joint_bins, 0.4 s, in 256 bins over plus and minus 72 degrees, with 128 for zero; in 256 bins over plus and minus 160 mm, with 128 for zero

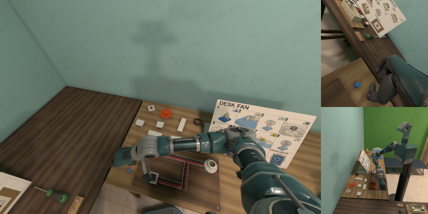R joints 46 32 -88 112 45 -39 -8, 358 114 76, 14 14 -98, 3 99 14, 17, tips 17 24 107, 17 69 108, 6 43 74, -10 40 66, -21 39 60. Torso joints 804. Base. Camera 130 -17 723, 65 -12 -75, -19 -98 0

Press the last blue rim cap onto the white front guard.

146 113 117 105 190 113 60 46 128 128 128 128 128 128 128 128 128 128 128 128 128 128 128 128 128 128 128
